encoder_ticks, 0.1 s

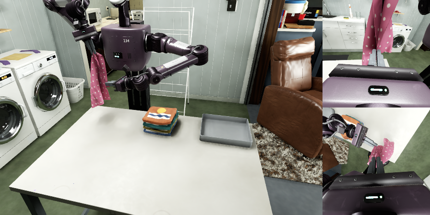R joints 155 31 -115 107 -64 59 -29, 395 -52 1220, -1 26 -97, 42 -88 -24, 3. L joints 83 63 -101 119 -10 41 66, 393 3 1046, -16 -97 -17, -99 17 0, 2. Torso joints 704. Base. Camera 1370 522 1513, -84 -19 -51, -21 98 -1
3813,2398,742,3265,1321,2721,1715,3,2994,2767,900,3397,1937,2513,2800,2,704,0,0,2048

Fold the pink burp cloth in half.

3814,2399,750,3268,1304,2719,1764,4,3021,2780,908,3407,1888,2508,2801,4,702,0,0,2048
